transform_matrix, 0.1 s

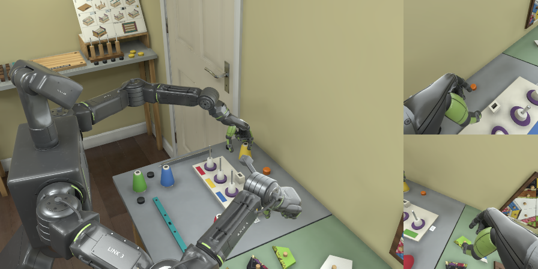R 595 -236 195, -4 30 -95, 99 13 1, 23, tips 15 20 124, 15 73 125, 7 43 74, -10 40 66, -22 39 59. L 641 162 134, -4 -28 -96, -100 9 1, 33, tips 15 -14 124, 15 -80 126, 6 -44 74, -10 -40 66, -22 -39 59. Base. Camera 196 -945 978, 22 81 -55, 96 -28 -3
right matrix: -0.129 0.991 -0.036 0.595 0.943 0.134 0.305 -0.236 0.307 0.005 -0.952 0.195; gripper: 0.023; thumb: 0.015 0.020 0.124; index: 0.015 0.073 0.125; middle: 0.007 0.043 0.074; ring: -0.010 0.040 0.066; little: -0.022 0.039 0.059
left matrix: -0.085 -0.996 -0.037 0.641 -0.956 0.092 -0.280 0.162 0.282 0.012 -0.959 0.134; gripper: 0.033; thumb: 0.015 -0.014 0.124; index: 0.015 -0.080 0.126; middle: 0.006 -0.044 0.074; ring: -0.010 -0.040 0.066; little: -0.022 -0.039 0.059
base: 0.000 0.000 0.000

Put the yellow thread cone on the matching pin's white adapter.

right matrix: -0.129 0.991 -0.036 0.595 0.943 0.134 0.304 -0.236 0.306 0.005 -0.952 0.195; gripper: 0.024; thumb: 0.016 0.020 0.124; little: -0.021 0.039 0.060
left matrix: 0.066 -0.998 0.006 0.666 -0.957 -0.065 -0.282 0.200 0.281 0.013 -0.960 0.127; index: 0.015 -0.081 0.126; ring: -0.010 -0.041 0.065; little: -0.021 -0.039 0.059
